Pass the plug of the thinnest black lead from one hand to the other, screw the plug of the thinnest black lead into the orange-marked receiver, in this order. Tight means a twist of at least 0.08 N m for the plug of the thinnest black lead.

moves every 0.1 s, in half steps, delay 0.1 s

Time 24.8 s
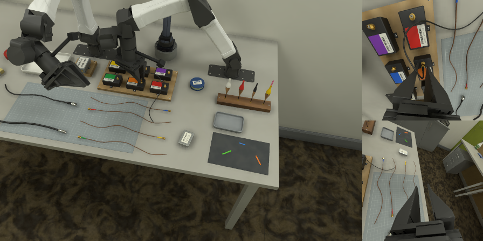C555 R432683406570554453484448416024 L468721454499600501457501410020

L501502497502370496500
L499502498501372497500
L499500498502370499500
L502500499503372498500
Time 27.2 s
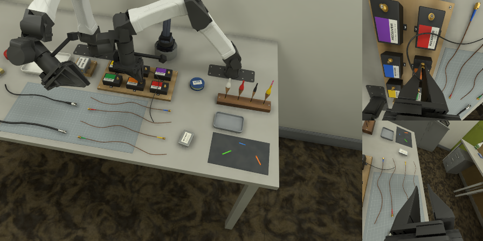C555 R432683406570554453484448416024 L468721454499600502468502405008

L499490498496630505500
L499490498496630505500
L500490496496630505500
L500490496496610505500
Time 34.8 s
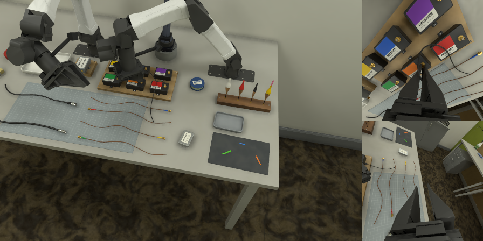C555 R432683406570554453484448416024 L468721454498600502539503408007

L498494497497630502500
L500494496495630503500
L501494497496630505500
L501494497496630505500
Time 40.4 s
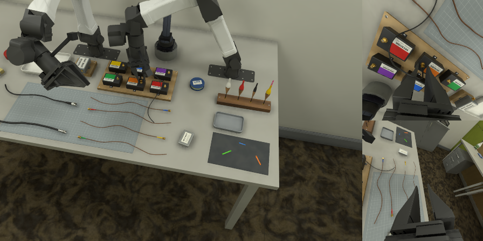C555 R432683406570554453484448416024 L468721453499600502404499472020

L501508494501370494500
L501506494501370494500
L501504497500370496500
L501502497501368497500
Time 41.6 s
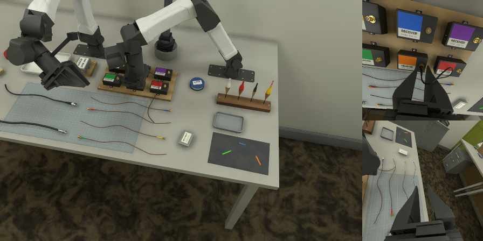C555 R432683406570554453484448416024 L468722453499600502600501493020

L499494498500380500480
L501494497499422503500
L501492497499468503500
hold
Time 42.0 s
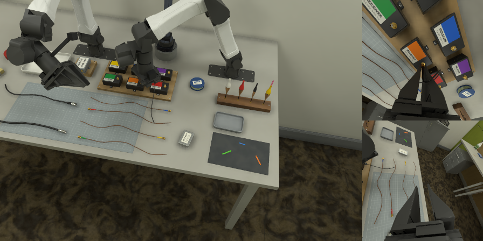C555 R432683406570554453484448416024 L467721453498600502578500563007

hold
hold
L502496499498546501500
L503498498498596501500
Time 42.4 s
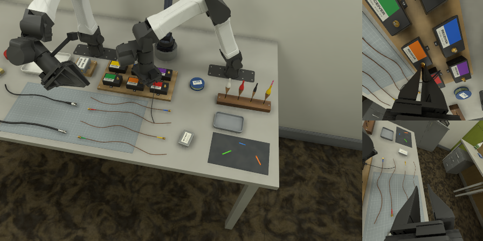C555 R432683406570554453484448416024 L468722453499600502576500565007

L501498502500624500500
L501498502500626500500
L502498499498624501500
L501498497498626501500
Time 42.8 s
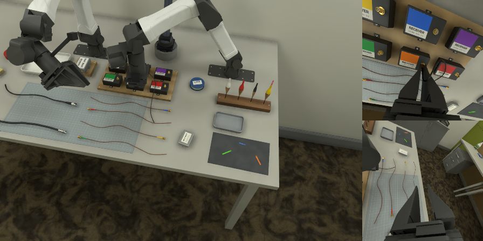C555 R432683406570554453484448416024 L468722454499600502599502485007

L501498497498628501500
L501498497498626501500
L501496497498628501500
L500496496497626502500
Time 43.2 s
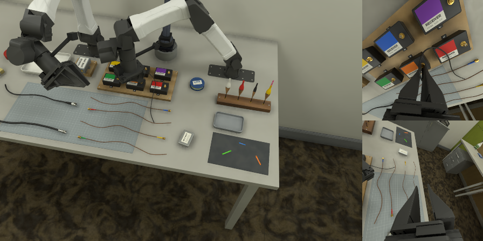C555 R432683406570554453484448416024 L468722454499600502552502415007

L498494497498626504500
L500492496496628505500
L501492497496628505500
L501492497496628505500
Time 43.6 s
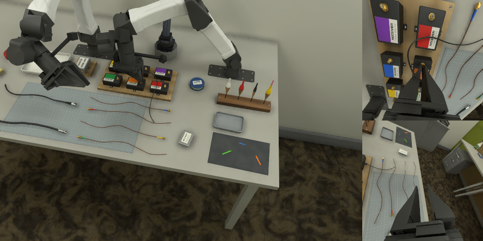C555 R432683406570554453484448416024 L468722454498600502468502405007

L501492497495626503500
L501492497496622505500
L501492497496596505500
L501492497498570504500
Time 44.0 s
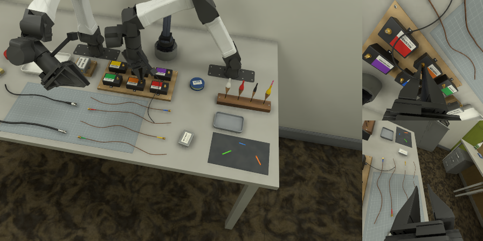C555 R432683406570554453484448416024 L468722454499600502408500461007

L501492497497552502500
L499490498497550502500
L501490494498548504500
L501490497498548504500
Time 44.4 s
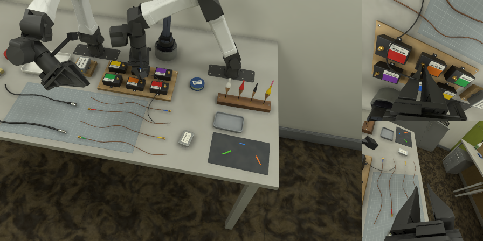C555 R432683406570554453484448416024 L468722453499600502400499497007

L501490497498532504500
hold
hold
L502494499498452501513
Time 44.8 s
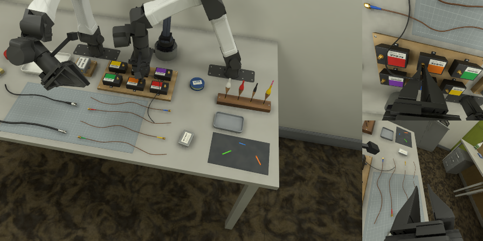C555 R432683406570554453484448416024 L468722453499600502401499514007

L502498499499402498500
L500498496500374496500
L499504494500370496500
L502506496501370494500
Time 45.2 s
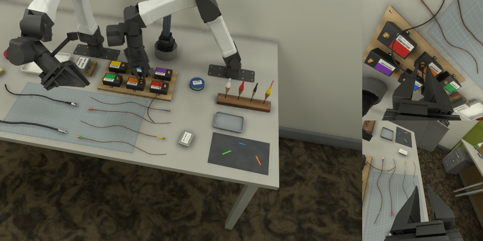C555 R432683406570554453484448416024 L468721453498600502412499452020

L504506495501370494500
L501504494501370494500
L500504496501372494500
L500502496500370496500
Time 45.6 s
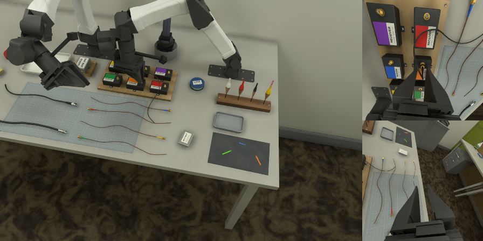C555 R432683406570554453484448416024 L468721453498600502483502402020

L501502497501370497500
L499500498501370497500
L501500497502372499500
L502496496502372499500
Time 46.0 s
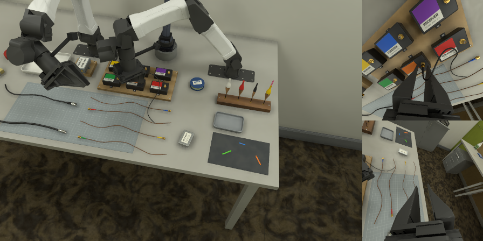C555 R432683406570554453484448416024 L467721453499600502566502425020

L502490496500370500500
L499486494498372501500
L498488497499372503500
L498492497499374503500
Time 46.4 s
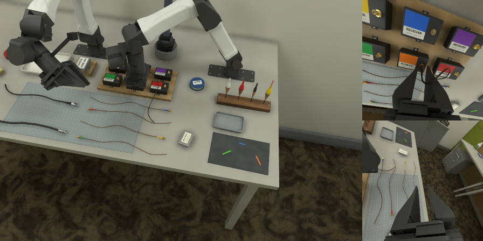C555 R432683406570554453484448416024 L468722454499600502600501504020

L499494498500380500480
L499494498500420500500
hold
hold
